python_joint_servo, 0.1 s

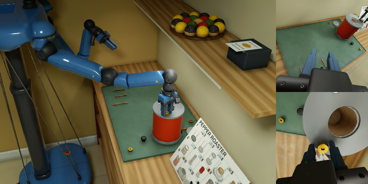R joints 30 67 38 0 -105 -140, 656 -546 235, 0 0 -100, 94 35 0, 35. L joints -7 22 143 32 -111 0, 502 53 374, 61 -58 -54, -62 -78 13, 28. Torso joints 716. Base. Camera 157 -1654 1156, 24 80 -55, 96 -28 1
right.servo_j([0.520, 1.165, 0.670, -0.003, -1.837, -2.445])
right.gripper.move(0.035)
left.servo_j([-0.118, 0.388, 2.496, 0.567, -1.935, -0.004])
left.gripper.move(0.028)
torso.move(0.716)
base.move(0.000, 0.000, 0.000)

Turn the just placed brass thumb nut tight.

right.servo_j([0.523, 1.166, 0.670, 0.005, -1.837, -2.890])
right.gripper.move(0.014)
base.move(0.000, 0.000, -0.001)
